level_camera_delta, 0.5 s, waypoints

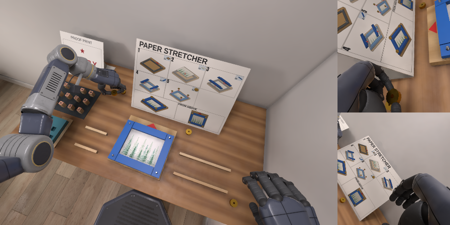R 186 367 6, 8 87 49, -21 -47 86, 41, tips 15 19 124, 20 75 125, 4 75 126, -12 74 121, -27 77 109. L -214 598 406, 0 100 0, -98 0 -19, 11, tips 17 -28 106, 18 -64 108, 6 -45 63, -10 -41 57, -21 -41 52. Base. Camera 1470, 3 88 47, 100 -4 0

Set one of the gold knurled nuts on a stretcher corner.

R501500500500500500501t500500500i500501500m500499499r500500500l500500500 L501489500500500500489t500498498i501506498m500500500r500498499l500499499 B501500500
